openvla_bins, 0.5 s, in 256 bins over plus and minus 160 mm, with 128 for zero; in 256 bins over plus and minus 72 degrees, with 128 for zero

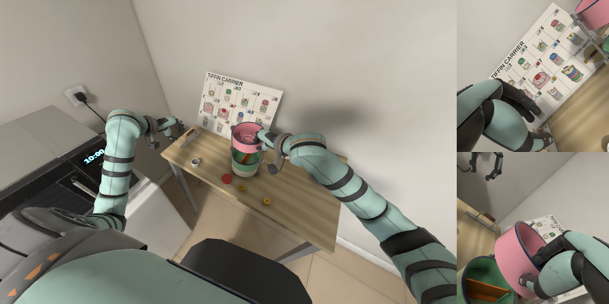R 103 -20 538, -15 35 93, -46 -85 25, 0, tips 13 34 103, 17 43 104, 3 43 105. L -195 -70 597, 17 43 89, -50 81 -29, 25, tips 13 -20 104, 17 -58 105, 3 -58 105. Base. Head 20 47. Camera 593, -1 -66 -75

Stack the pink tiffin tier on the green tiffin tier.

129 159 164 128 128 128 0 127 128 129 128 128 128 128 128 128 128 128 128 128 128 128 81 128 128 128 128 128 128 128 128 128 128 128 128 128 128
